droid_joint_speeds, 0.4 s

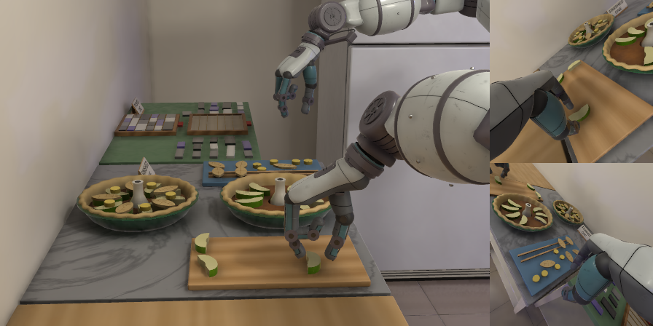R joints 60 108 -29 113 117 -46 -22, 595 -528 144, 0 0 -100, 87 49 0, 27, tips 21 25 153, 22 91 155, 9 55 93. L joints 142 52 -112 131 55 -65 78, 647 114 51, -1 0 -100, -98 20 1, 16, tips 21 -32 153, 23 -83 155, 9 -54 93. Torso joints 291. Camera 825 1078 513, -6 -95 -30, -100 6 0

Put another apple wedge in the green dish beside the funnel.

[0.00, 0.00, 0.00, 0.00, 0.00, 0.00, 0.00, 0.77, 0.000, 0.000, 0.000, 0.000, 0.000, 0.000, 0.000, 0.000, 0.000, -0.03, -0.03, -0.07, -0.01, -0.09, 0.02, 0.05, 0.86, 0.000, 0.000, 0.000, 0.000, 0.000, 0.000, 0.000, 0.000, 0.000, 0.002]
